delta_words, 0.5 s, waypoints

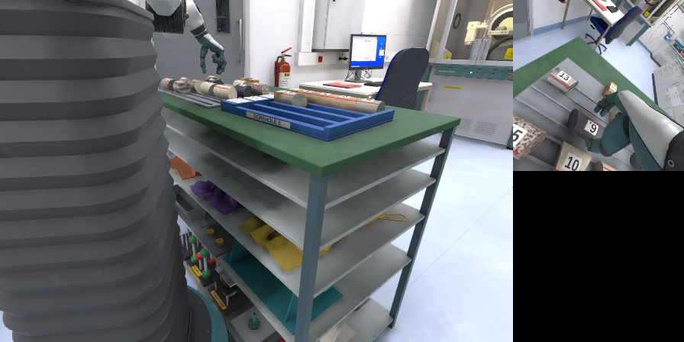R -185 88 1210, -7 100 -5, 79 9 61, 50, tips 16 14 125, 24 79 126, 7 79 125, -10 40 66, -22 39 60. Base. Camera 1060, 0 41 91, 100 -1 0

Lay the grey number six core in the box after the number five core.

R down 50 tipaway 0 open 6t499497500i500504500m500504500r500500500l500500500 B500500500
